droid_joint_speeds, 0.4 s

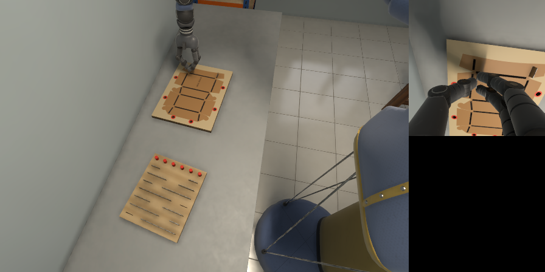R joints 92 56 -119 74 -61 15 -68, 807 -603 72, 1 13 -99, -100 4 0, 0, tips 0 -11 176, 15 9 177, -15 9 178. Torso joints 816. Base. Camera 495 257 904, 14 -48 -86, -97 -22 -4

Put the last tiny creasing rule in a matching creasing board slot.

[-0.04, -0.01, 0.01, -0.16, 0.01, 0.06, 0.00, 1.00, 0.000, 0.000, 0.000, 0.000, 0.000, 0.000, 0.000, 0.000, 0.000, 0.000, 0.000, 0.000, -0.002]
